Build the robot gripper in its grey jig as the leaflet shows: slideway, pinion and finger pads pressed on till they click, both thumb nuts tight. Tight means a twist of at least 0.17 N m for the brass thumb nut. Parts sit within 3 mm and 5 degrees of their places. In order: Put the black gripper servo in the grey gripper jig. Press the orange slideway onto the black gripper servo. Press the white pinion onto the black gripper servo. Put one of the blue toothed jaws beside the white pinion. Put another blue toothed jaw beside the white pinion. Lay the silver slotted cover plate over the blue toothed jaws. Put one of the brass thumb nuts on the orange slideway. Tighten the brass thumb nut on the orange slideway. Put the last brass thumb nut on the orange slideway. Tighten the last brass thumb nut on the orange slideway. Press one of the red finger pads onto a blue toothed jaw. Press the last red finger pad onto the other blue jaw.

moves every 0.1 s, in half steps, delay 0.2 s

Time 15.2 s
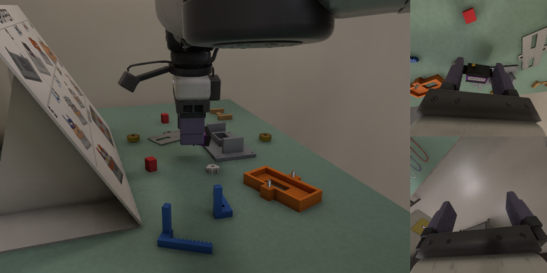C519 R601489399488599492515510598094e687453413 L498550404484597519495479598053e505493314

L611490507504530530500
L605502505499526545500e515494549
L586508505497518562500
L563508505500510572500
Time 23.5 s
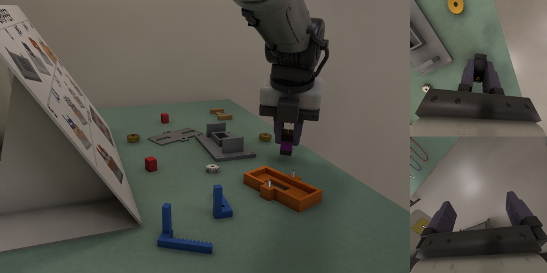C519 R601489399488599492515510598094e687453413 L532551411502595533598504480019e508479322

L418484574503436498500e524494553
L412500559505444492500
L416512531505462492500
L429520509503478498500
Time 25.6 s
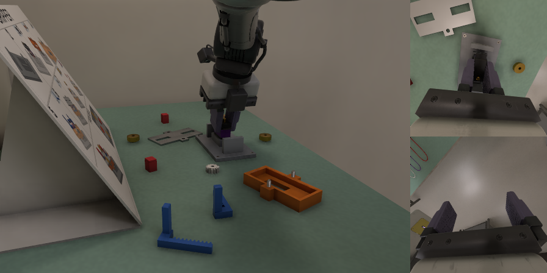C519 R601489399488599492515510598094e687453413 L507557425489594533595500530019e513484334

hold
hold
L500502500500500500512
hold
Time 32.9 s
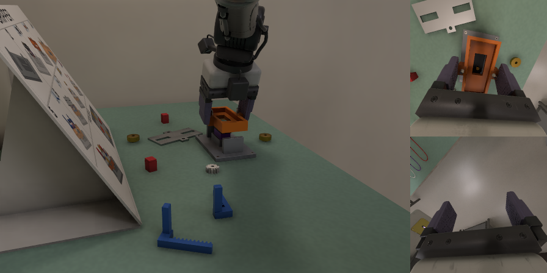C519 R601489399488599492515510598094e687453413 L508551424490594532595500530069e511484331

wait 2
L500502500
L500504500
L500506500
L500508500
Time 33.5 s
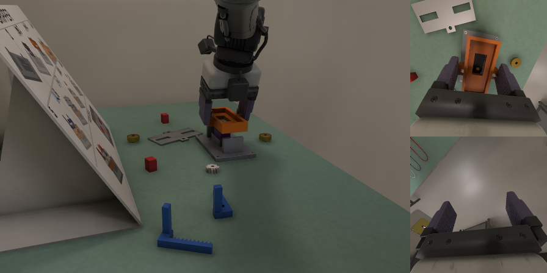C519 R601489399488599492515510598094e687453413 L507552424490594531595500530069e511484331

L500510500
L500510500
L500508500
hold
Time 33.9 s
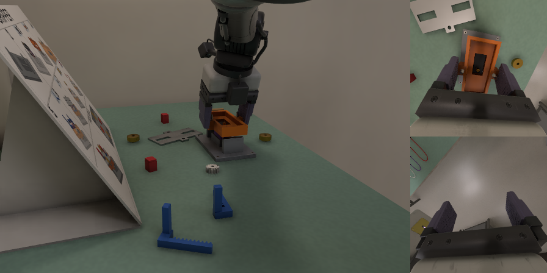C519 R601489399488599492515510598094e687453413 L507554424490594532595500530069e512485331

hold
L501510497
L502516496
L504522495
L505528493
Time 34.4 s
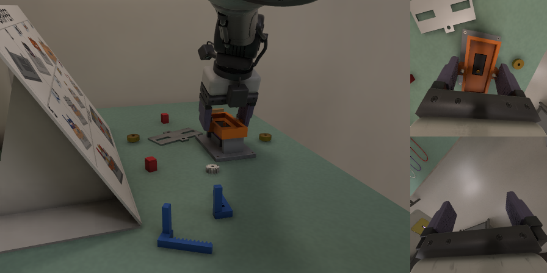C519 R601489399488599492515510598094e687453413 L507554424490594532595500530069e511485331

L505530493
L503526494497500499500
L502516496
L502504499
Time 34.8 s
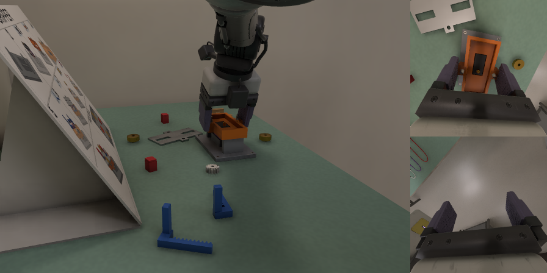C519 R601489399488599492515510598094e687453413 L507554424490594532595500530069e511485331

L500502500
hold
hold
hold
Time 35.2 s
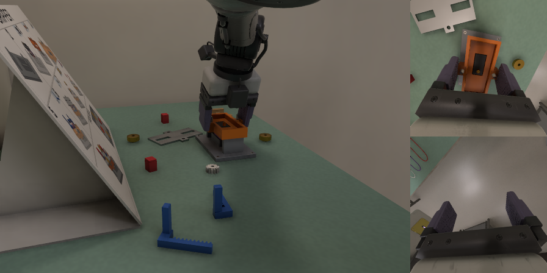C519 R601489399488599492515510598094e687453413 L507554424490594532595500530069e512486332

L500502500500500500512
hold
hold
hold
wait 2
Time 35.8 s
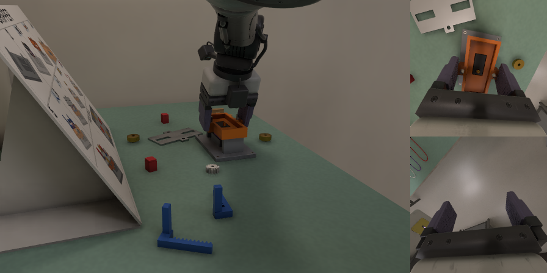C519 R601489399488599492515510598094e687453413 L507554424490594532595500530071e512486331

hold
hold
L500468500
L499438494e495464487
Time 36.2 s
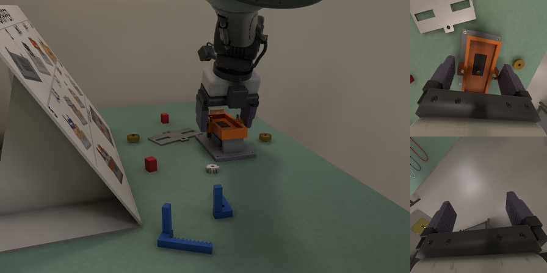C519 R601489399488599492515510598094e687453413 L507554424490594531595500530081e512486332

L488436460501500502500
L478456423501498506500
L474492400502498503500
L474526397504498500500
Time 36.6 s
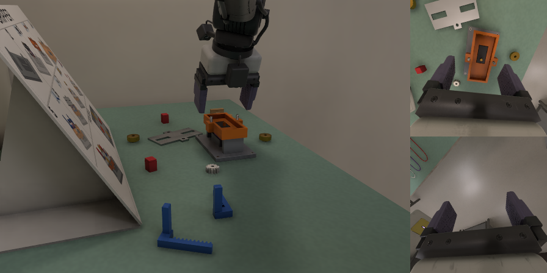C519 R601489399488599492515510598094e687453414 L505542413487594533595502531081e508479321

L481556421503500498500
L488568449503500498500
L495562475
L498548492502500499500
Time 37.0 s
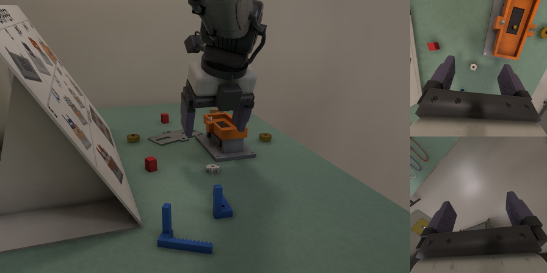C519 R601489399488599492515510598094e687453413 L501554397488593535595501531081e503484304

L499526498
hold
L500500500
hold
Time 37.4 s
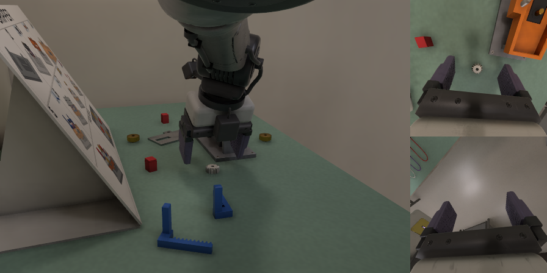C519 R601489399488599492515510598094e687453414 L501559397488593536595500531081e503486304

L500502500500500500460
L500510500
L500520500
L500522500e501502509
L500520500e500502507
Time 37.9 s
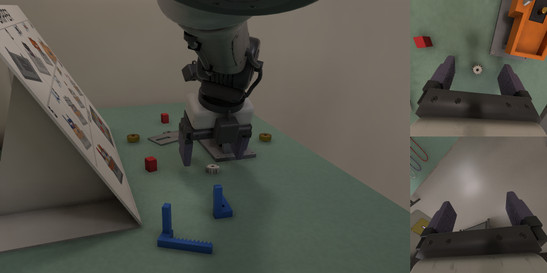C519 R601489399488599492515510598094e687453414 L501562397488593536595500531069e503487305

L500512500e500502504
Le500502500
hold
hold
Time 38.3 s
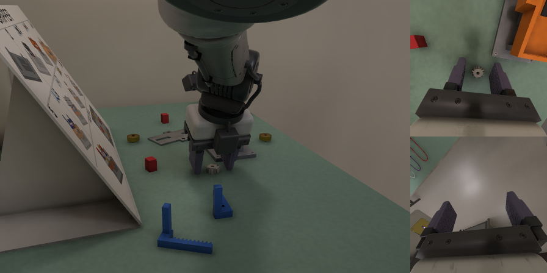C519 R601489399488599492515510598094e687453413 L501564397488593536595500531041e503487306

L500500500500500500460
hold
hold
hold
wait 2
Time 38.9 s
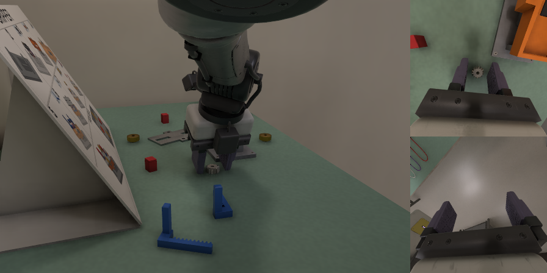C519 R601489399488599492515510598094e687453413 L501564397488593536595500531029e503487306

hold
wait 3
L500492500
L500480500500498500500
L500458504497494499500
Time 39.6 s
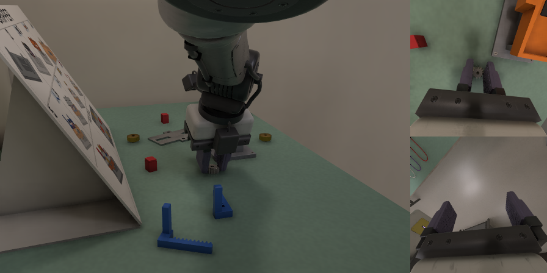C519 R601489399488599492515510598094e687453413 L501564397488593536595500531022e503487306

L502436511496484498500
L504424523494464494500e506464522
L506424534491442493500
L506440543493430492500
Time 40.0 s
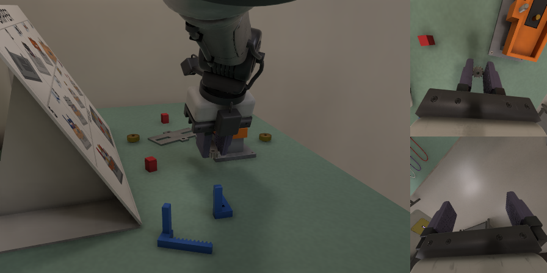C519 R601489399488599492515510598094e687453413 L501551399485594531589499545022e503482307

L508458546496428493500
L509474543499426494500
L509484543501426497500
L508494542500426500500e533490576
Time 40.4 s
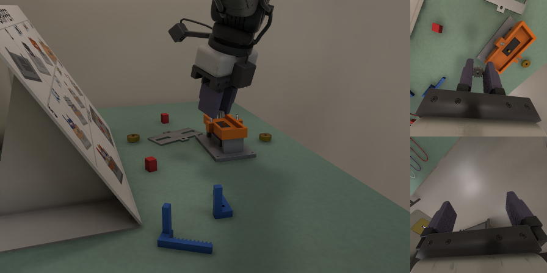C519 R601489399488599492515510598094e687453413 L503540409477596518553497585022e508477321

L510500541498426504500
L509506539497428506500
L507516535494436510500
L506530529495448512500
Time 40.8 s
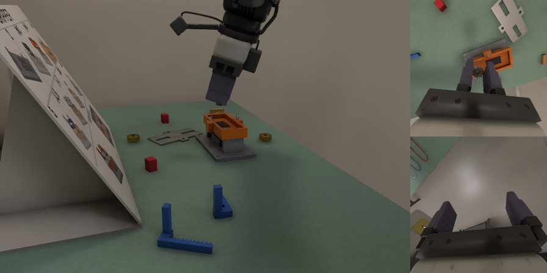C519 R601489399488599492515510598094e687453413 L504540416471596504506498600022e516477337

L505540520495462512500
L502538508497480506500
L501528502499494503500
L497516499
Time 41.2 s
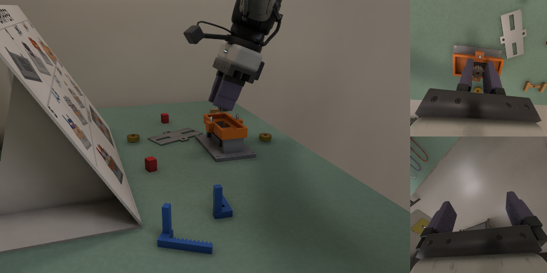C519 R601489399488599492515510598094e687453413 L506547422465593488471501596022e523482349

hold
L500500500
hold
hold
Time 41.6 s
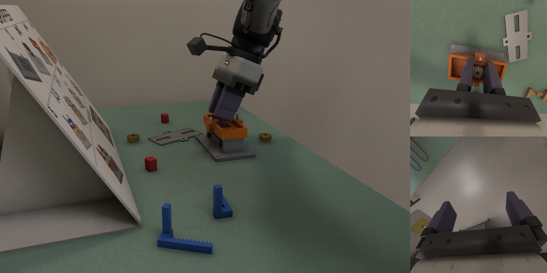C519 R601489399488599492515510598094e687453413 L505550422464593488470501595022e523483349

L500504500
L501506502
L503508501
L500510500
L499510498
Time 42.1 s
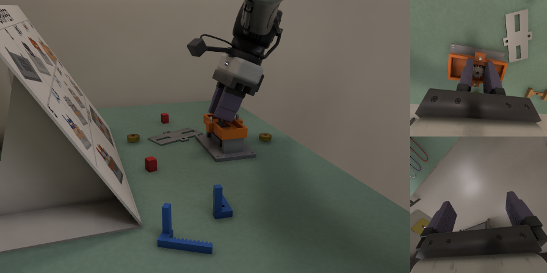C519 R601489399488599492515510598094e687453413 L506550422464593488470501595022e524483350

L500514500
hold
L500500500
hold
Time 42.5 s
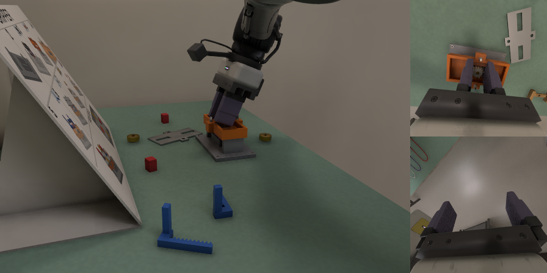C519 R601489399488599492515510598094e687453413 L506552422464593488470501595022e524484350

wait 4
L502508499
L502514496
L502522496
L503528494
hold
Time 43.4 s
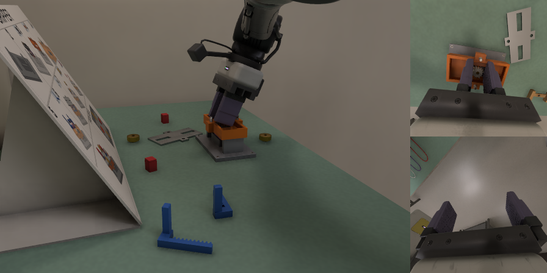C519 R601489399488599492515510598094e687453413 L506552422464593488470500595022e524484350

L503524494
L501512497
L500502500
L500498500
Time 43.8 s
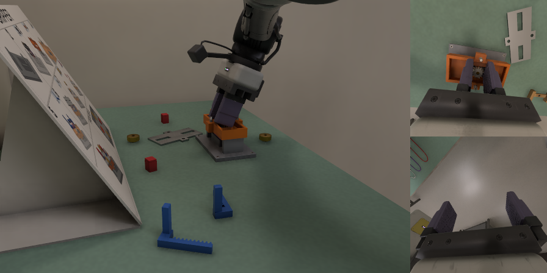C519 R601489399488599492515510598094e687453413 L506553422464593489470500595022e523484350

hold
hold
hold
hold
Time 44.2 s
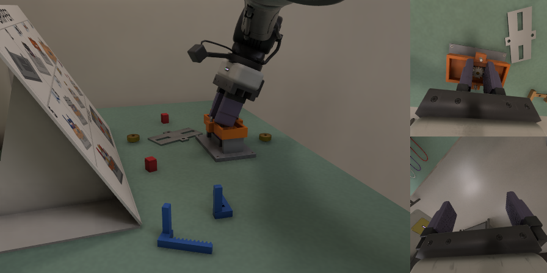C519 R601489399488599492515510598094e687453413 L506553422464593488470501595022e524484350

L500500500500500500512
hold
hold
hold
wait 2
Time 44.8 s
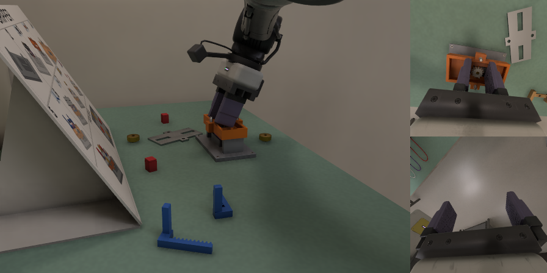C519 R601489399488599492515510598094e687453413 L506553422464593488470501595034e524484350

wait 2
L500480500
L498462497504502500500
L490458471517508493500
L482464438528516488500
L474474413532522488500
